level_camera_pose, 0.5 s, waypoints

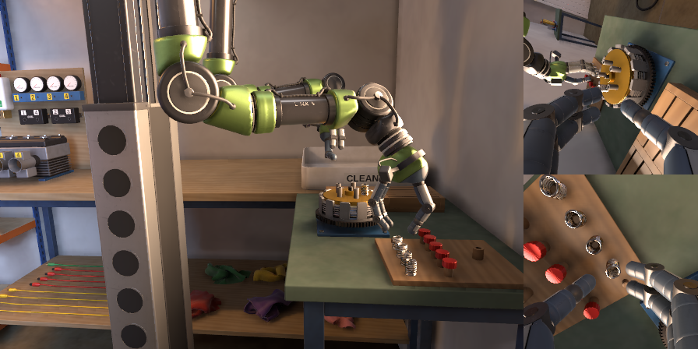R 262 254 707, 0 100 0, -80 0 60, 32, tips 0 -25 146, 12 24 146, -12 24 147. L 195 151 1030, -2 48 -88, -14 87 48, 20, tips 0 19 146, 12 -18 146, -12 -18 147. Base. Camera 1167, -1 20 98, 100 3 0
R565563427500600500420500560032t500500500i500500500m500500500 L549538507498548412486587548020t500500500i500500500m500500500 B500500500

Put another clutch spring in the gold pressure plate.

R565565427500600500420500559021t500506500i500495500m500495500 L549538508498548412486587548020
